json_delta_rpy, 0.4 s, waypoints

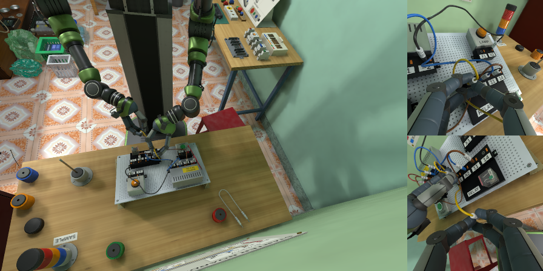R 292 -11 79, 59 48 -65, 3 -82 -57, 0, tips 0 -7 145, 12 8 146, -12 0 143. L 401 45 93, 79 -38 -49, -36 -92 13, 0, tips 0 2 141, 12 -11 147, -12 0 142. Base. Camera 733 119 801, -49 16 -86, 9 99 13

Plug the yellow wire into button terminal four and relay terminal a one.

{"right": {"position": {"x": 0.4, "y": 0.0, "z": -0.1}, "rotation": {"roll": 0.0, "pitch": 0.1, "yaw": 0.0}, "thumb": {"thumb_x": 0.0, "thumb_y": 12.7, "thumb_z": -5.6}, "index": {"index_x": 0.0, "index_y": -21.4, "index_z": -11.6}, "middle": {"middle_x": 0.0, "middle_y": -5.6, "middle_z": -3.8}}, "left": {"position": {"x": 0.6, "y": -0.7, "z": -7.9}, "rotation": {"roll": 0.0, "pitch": 0.7, "yaw": 0.1}, "thumb": {"thumb_x": 0.0, "thumb_y": -23.2, "thumb_z": -15.5}, "index": {"index_x": 0.0, "index_y": 26.0, "index_z": -13.9}, "middle": {"middle_x": 0.0, "middle_y": 13.3, "middle_z": -8.0}}, "base": {"forward": 0.1, "left": 0.1, "turn_left": 0.0}}
